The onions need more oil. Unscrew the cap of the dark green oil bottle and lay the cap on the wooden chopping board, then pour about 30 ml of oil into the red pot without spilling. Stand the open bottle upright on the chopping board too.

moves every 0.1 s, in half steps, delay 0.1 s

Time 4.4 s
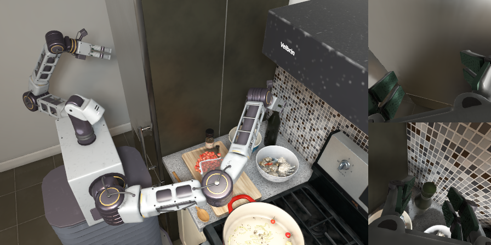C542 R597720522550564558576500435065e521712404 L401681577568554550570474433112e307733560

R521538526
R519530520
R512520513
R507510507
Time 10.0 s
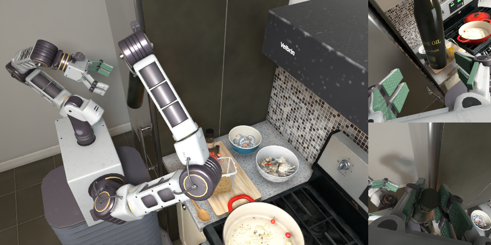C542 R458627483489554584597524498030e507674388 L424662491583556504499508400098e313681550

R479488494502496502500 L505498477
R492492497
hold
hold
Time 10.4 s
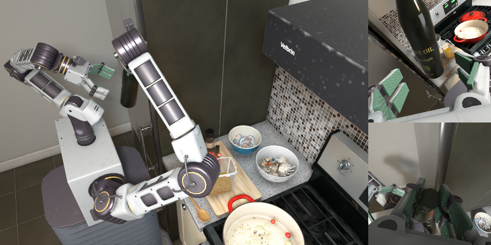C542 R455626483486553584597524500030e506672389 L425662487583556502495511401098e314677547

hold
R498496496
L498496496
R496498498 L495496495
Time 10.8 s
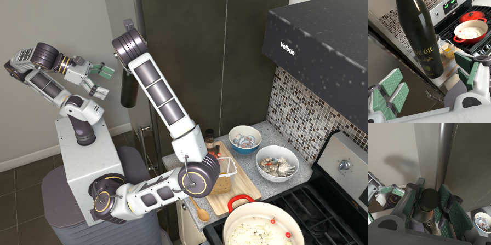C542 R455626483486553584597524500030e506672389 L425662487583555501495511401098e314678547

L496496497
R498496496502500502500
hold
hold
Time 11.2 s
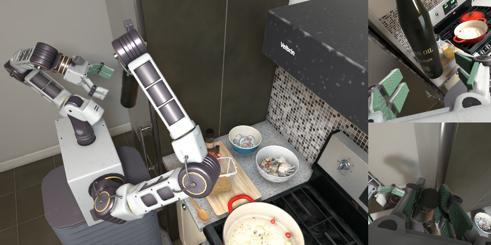C542 R455626483486553584597524500030e506673389 L425662487583555501495511401098e314677547

hold
L504502498
L514508496
L526518497
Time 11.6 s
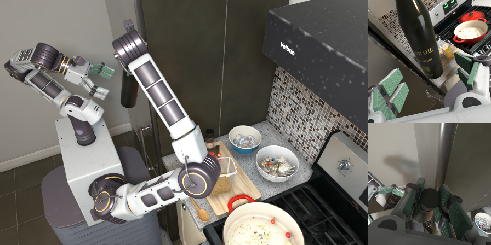C542 R455626483486553584597524500030e506673389 L426662487583555501495511401098e314677547

L538526497
L548532498
L554538499e523472507
L550536498e528472513
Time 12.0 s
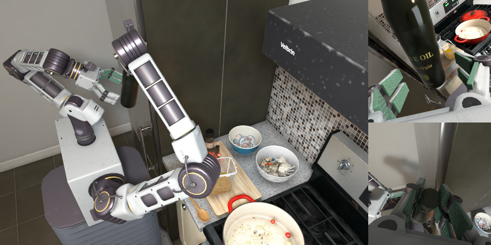C542 R455626483486553584597524500030e506673389 L435669487583556502495511401098e315674545

L542528497e525474509
R496496498 L528520497502502498500e521480510
L516510498e515486510
L504504498e509494507
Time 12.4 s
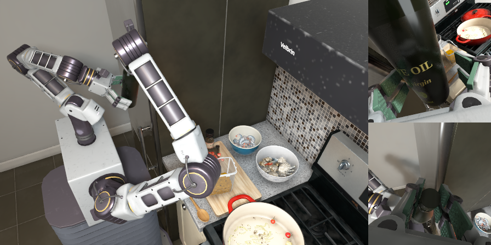C542 R455626483486553584597524500030e506673389 L444675486583555502494511401098e321668547

hold
L498498498
L498496500500500500460
L498498500500500500460
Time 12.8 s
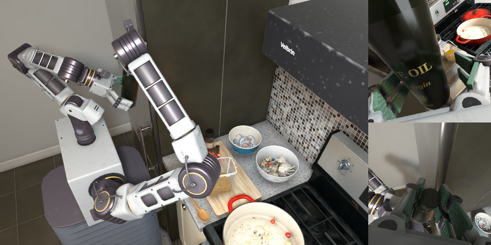C542 R455626483486553584597524500030e506673389 L445676486584555501494511401098e322668548

L498498498500500500460
L498498498500500500460
L498496498500500500460
L498498496500500500490
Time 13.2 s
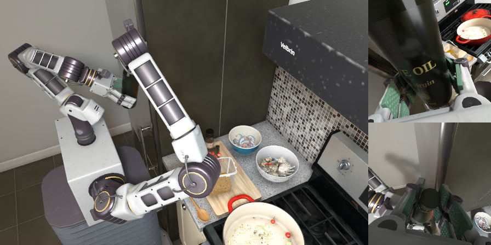C542 R455626483487553584597524500030e506672389 L445675487583555501494510401061e322668548

L497498494504500500490
L498498496504500500490
hold
hold
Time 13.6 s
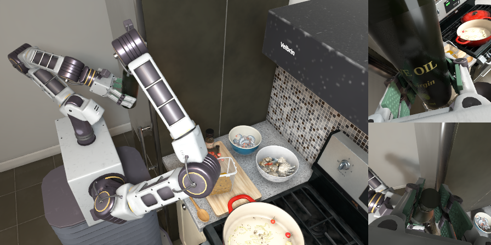C542 R455626483486553584597524501030e506672389 L445675487583555501495509401061e322668548

hold
hold
R498496500502502502530
hold
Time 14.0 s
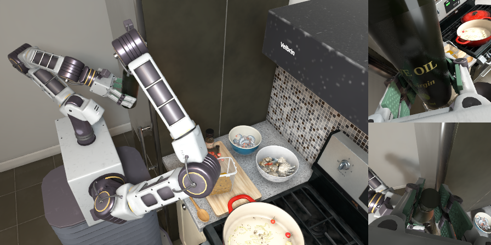C542 R455626483486553584597524501030e506673389 L445675487584555501495509401060e322668548

hold
R496500498500500500500
hold
hold
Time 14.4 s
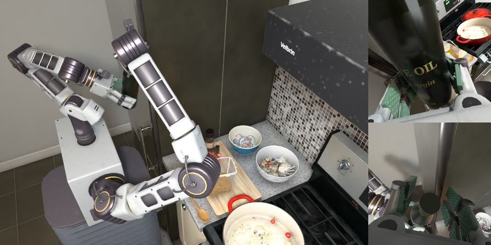C542 R455626483487553584597524500060e506672388 L445676486583555502495511401060e322668548

R498498498498498500500
R500494496494494503500
R501492494487490506500 L496494500502500500500
R501492492481484506500 L493492509506500501500
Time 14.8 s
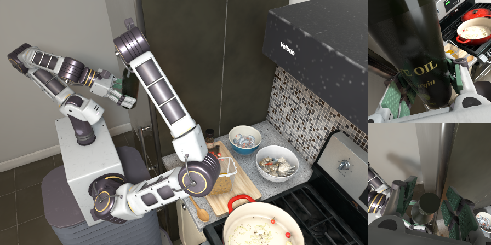C542 R455626482483555582597526502060e506672389 L445676487583555502495511401060e322668548

R499490492479482507500 L488490520511500505500
R501488492479482509500 L484486530517500508500
R499488490479482509500 L481482539523500509500
R499488490479482507500 L477474545529500511500
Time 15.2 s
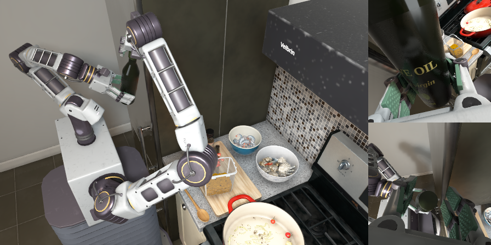C542 R456624481469566569594533510060e505670396 L443674492581558507493521403060e322668549

R499490490481484506500 L474470548532500512500
R499492492485486506500 L474468548532498512500
R499494494484506514500 L479468543530498513500
R500496496474538531500 L484470534527498511500
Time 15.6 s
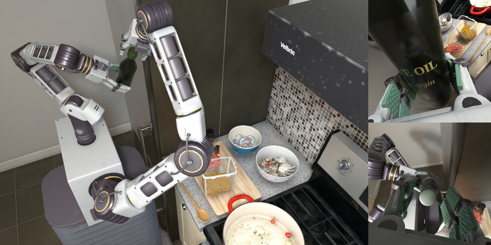C542 R456622480459572556590540515060e503668403 L438669503575562521490543410060e323669551

R499498494465558545500 L485474526521500508500
R497498494463564547500 L488480516515500504500
R498498496463566547500 L491486509508498503500
R498498498463566547500
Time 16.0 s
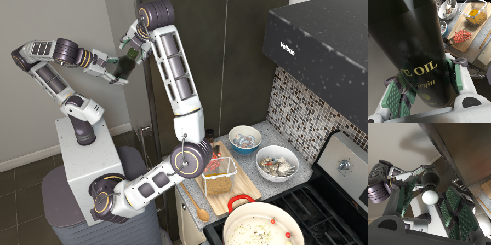C542 R456622479459573554569564466060e501665400 L436665509572563530487554417060e324668551

R500498496464566549500
R500496496464564549500
R500496496463564547500
R498498496463564547500
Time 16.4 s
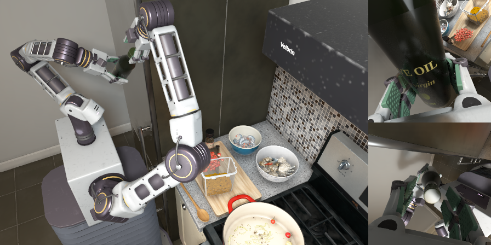C542 R456622479458573555516565426060e498662394 L436665509571563531488555417060e324667550

R498498498463566547500
R498498498464566549500
R496496497464564549500
R498498496469554540500 L498494498
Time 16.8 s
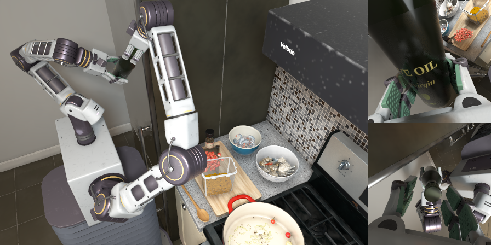C542 R456622480458573555457537418060e495659389 L436665509571563531488555417060e324667550

R500498496484530520500
hold
R498498498500500500500
hold
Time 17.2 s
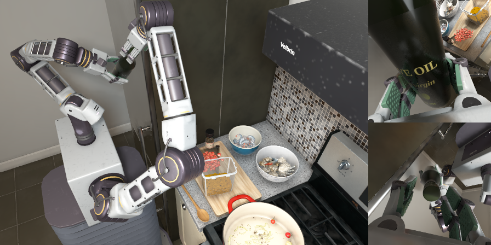C542 R456622479459573555437521425060e493658386 L436664509571563531488555417060e324667550

R496500498
R496504498
R496508498
R496512498
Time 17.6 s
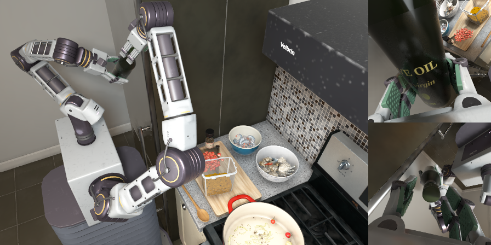C542 R456623480459573555438521425060e493658386 L436665509571563531488555417060e324667550

R496510498497508506500
R498504498484528520500
R498498496479534527500e484490486
R496496497488522516500
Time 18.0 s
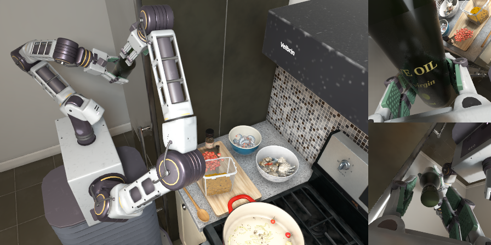C542 R456625480458573555427509432060e493659384 L436665509571563531488555417060e324667550

hold
hold
R500498498500500500460
R500498498500500500460
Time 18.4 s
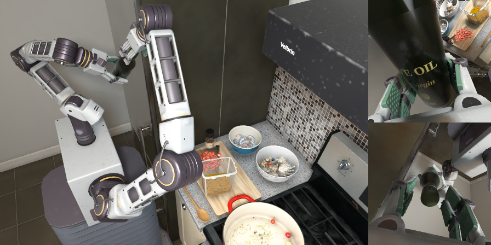C542 R456625480459573555423504437060e491657382 L436664509571563531488555417060e324667550

R498498498500498500460
R498498498500498500460
R498498498500500500490
R498498496500500500490
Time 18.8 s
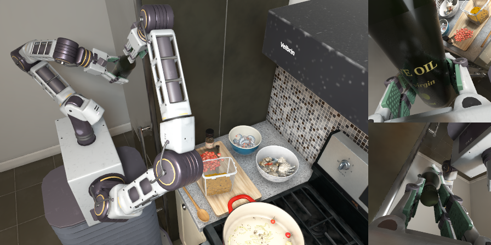C542 R456625480458573554423504436029e491657383 L436665509571563531488555417060e324667550

R498498496507490491490
R498498498521464473500
R498498498533442456500
R496498498540432449500 L498496496498506500500
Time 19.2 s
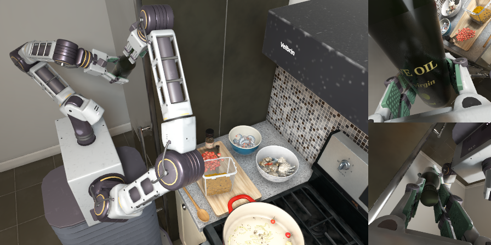C542 R456625480458573555435519426029e493658384 L436664509571562533490556418060e323667549

R496498498540430449500 L496496497498506502500
R496498498538432451500
R496498498538434451500 L498494496500502500500
R496498497538434451500 L498494496
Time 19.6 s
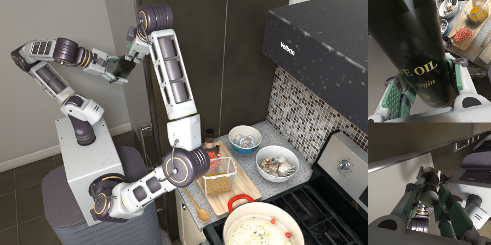C542 R456625480459573555492557418029e497661389 L436665509571563531488555417060e324667551

R496498498536432451500
R498498498536432451500
R498500498536434451500
R498500498537434453500
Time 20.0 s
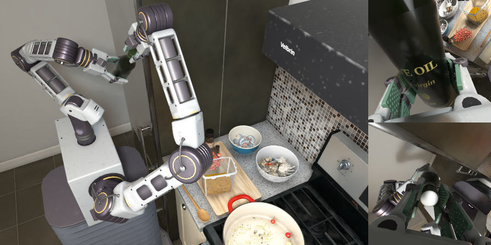C542 R456625480459573555551568448029e500665395 L436665509571563531487555417060e324667551

R496500498536434451500
R496498497536432451500
R496500497536432451500
R496500498536434451500
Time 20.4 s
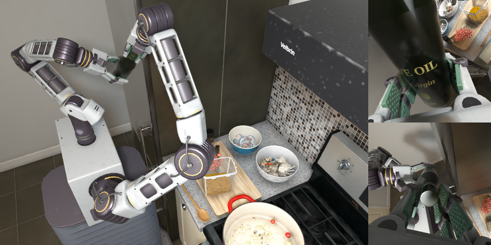C542 R456625480459572556587549501029e503668401 L436665509571563531487555418060e324667551

R496500498534434452500
R496500498534434452500
R496500498534434452500
R496500498534436452500
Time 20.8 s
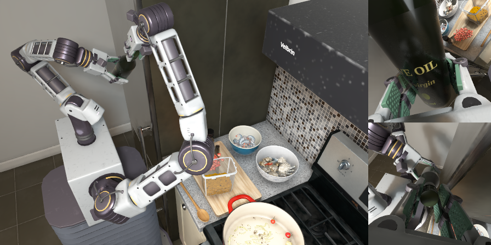C542 R456625480459572556585508552029e505671407 L436665509571563531487555417060e324667551

R496500498534436452500
R496502498534436452500
R498502498535436453500
R498502498534436452500
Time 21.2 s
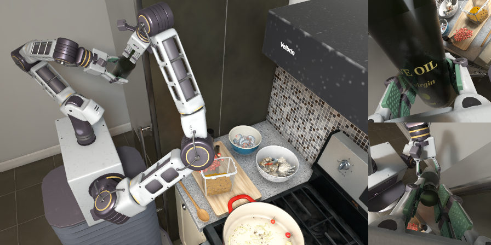C542 R456625480458572556547464581029e505674414 L436665509571563531487555417060e324667551

R496500498534438452500
R496500498534438452500
R496500498534436452500
R496502498535438453500
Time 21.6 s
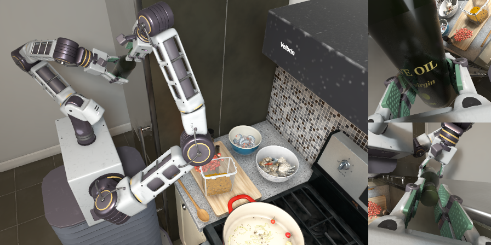C542 R456625480458572555489436576029e505676420 L436665509571563531488555417060e324667551

R496502500533440454500
R496500500533442456500
R496500500533442456500e498506516
R496502498533442456500e499502506
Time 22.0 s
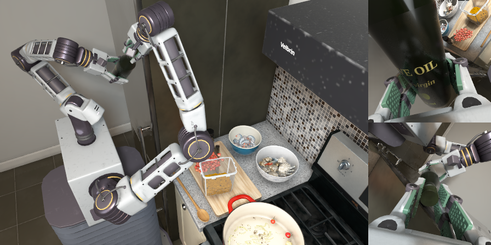C542 R456625480458572555439433542029e504677425 L436665510571563531488554417060e324668551

R496502498533442456500e500502500
R496500498533442456500e500500500
R494500499533442456500e500500502
R496498498528452464500e502498498
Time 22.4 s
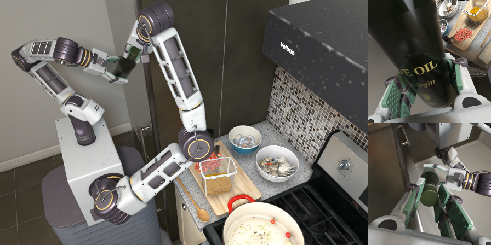C542 R456625480458573555411454493029e504677426 L436665509571563531488554417060e324668551

R498496496514476482500
R499492494503494496500e502492482
R501490492e501488476
R503490490e500490480
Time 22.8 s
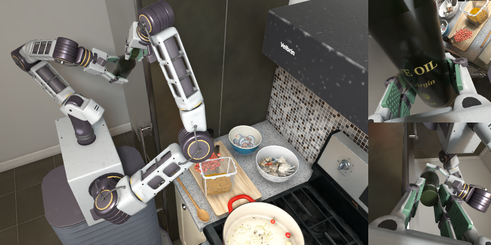C542 R456624479458573554409467475029e504676424 L436664509571563530488554417060e324667551

hold
hold
hold
R499494494
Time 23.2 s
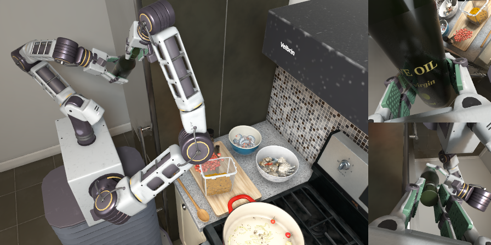C542 R457623479458573555409467475029e504675421 L436664509571563531487554417060e324668551

R503488490e500490482
R510482483e500482466
R515480476e499480460
R524486467498502500500e502484453
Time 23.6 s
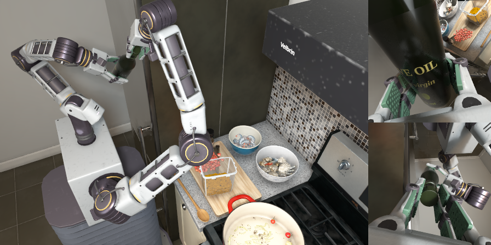C542 R458621477458573555409467475029e504673418 L436665509571563531487555417060e324668551

R534498462494506499500e506492447
R540522467488514499500e511500438
R541548475480520500500e514506430
R539572485470528502500e511510428
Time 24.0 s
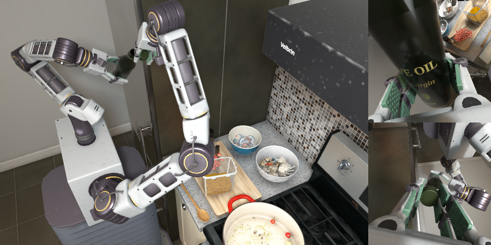C542 R466624470462576553408465484029e505671406 L436665509572563531487555418060e324668551

R536588496462534503500e504504435
R534594502458536503500e502504449
R531596504460538501500e504506465 L496494498500498498500
R529598509462538501500e500504466
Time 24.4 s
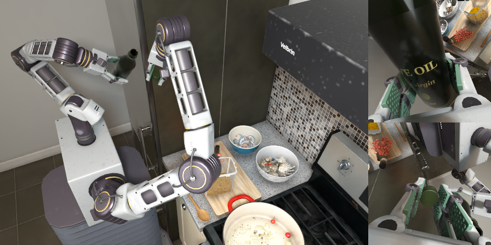C542 R474643470471588538409463518029e506673392 L436664509572563531487555417060e324667551

R528598513466540502500e498502468
R524594515474540501500e494500465
R519594520480540500500e496502470
R517596524486542500500e504512479
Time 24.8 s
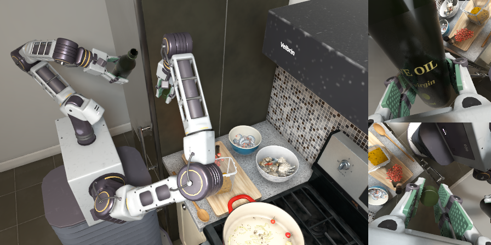C542 R481665474479595523420470552029e506673384 L436665509572562531488555417060e324667550

R516596528490542499500e508516487
R514596531490542499500e509516493
R514594529490542499500e508512499
R514596529490542499500e509512505
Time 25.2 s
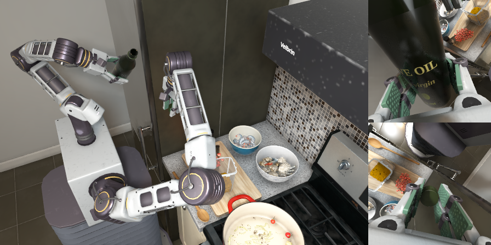C542 R484687480486597520441476577029e507676381 L436664509572562531488555417060e324667550

R514594529490542499500e507510509
R514594529490542497500e508508515
R514594529490542497500e509508521
R514596529490542499500e514518529
